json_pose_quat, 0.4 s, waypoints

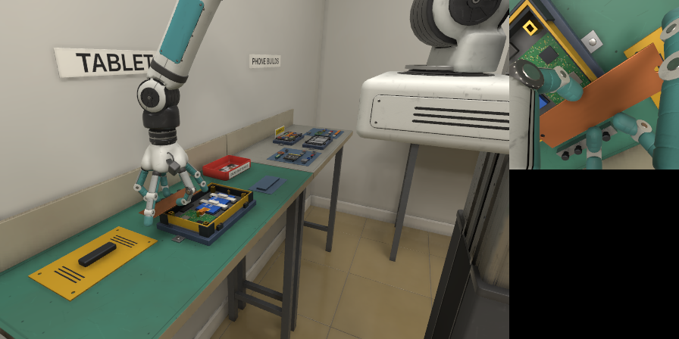R 585 154 75, 0 0 -100, 100 -1 0, 43, tips 0 -32 134, 98 -32 141, 17 23 133, -17 23 133, -98 -32 140. Base. Camera 105 640 401, 43 -83 -35, -89 -46 1
{"arm": {"position": [0.585, 0.154, 0.075], "rotation": [0.000, -0.710, -0.705, -0.003], "gripper": 0.043, "thumb": [0.000, -0.032, 0.134], "index": [0.098, -0.032, 0.141], "middle": [0.017, 0.023, 0.133], "ring": [-0.017, 0.023, 0.133], "little": [-0.098, -0.032, 0.140]}, "base": [0.000, 0.000, 0.000]}

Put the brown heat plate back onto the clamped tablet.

{"arm": {"position": [0.550, 0.062, 0.072], "rotation": [0.000, -0.710, -0.705, 0.000], "gripper": 0.029, "thumb": [0.000, -0.029, 0.132], "middle": [0.016, 0.021, 0.132], "ring": [-0.015, 0.021, 0.132]}}
